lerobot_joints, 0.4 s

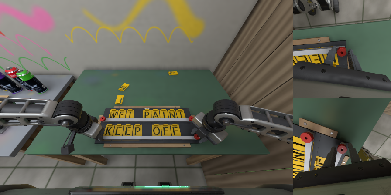R joints 39 67 -68 135 -121 85 122, 272 -236 34, 0 0 -100, -83 -55 0, 34. L joints 87 64 -121 135 -117 68 -122, 271 231 34, 0 0 -100, 32 95 0, 34. Torso joints 484. Base. Head 0 50. Camera 117 0 493, 65 0 -76, 0 -100 0
{"right_j1.pos": 39.1, "right_j2.pos": 67.2, "right_j3.pos": -68.5, "right_j4.pos": 135.1, "right_j5.pos": -121.2, "right_j6.pos": 84.6, "right_j7.pos": 122.0, "right_grip.pos": 31, "left_j1.pos": 86.9, "left_j2.pos": 64.3, "left_j3.pos": -121.4, "left_j4.pos": 135.3, "left_j5.pos": -116.6, "left_j6.pos": 67.7, "left_j7.pos": -122.0, "left_grip.pos": 31, "t1.pos": 484.3, "forward.pos": 0.0, "left.pos": 0.0, "turn_left.pos": 0.0, "pan.pos": -0.1, "tilt.pos": 49.8}

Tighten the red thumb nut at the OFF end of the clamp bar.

{"right_j1.pos": 44.6, "right_j2.pos": 67.6, "right_j3.pos": -74.6, "right_j4.pos": 134.9, "right_j5.pos": -120.6, "right_j6.pos": 83.0, "right_j7.pos": 70.3, "right_grip.pos": 31, "left_j1.pos": 80.7, "left_j2.pos": 65.4, "left_j3.pos": -114.4, "left_j4.pos": 135.2, "left_j5.pos": -117.3, "left_j6.pos": 70.5, "left_j7.pos": -69.0, "left_grip.pos": 31, "t1.pos": 484.4, "forward.pos": 0.0, "left.pos": 0.0, "turn_left.pos": 0.0, "pan.pos": -0.1, "tilt.pos": 49.7}
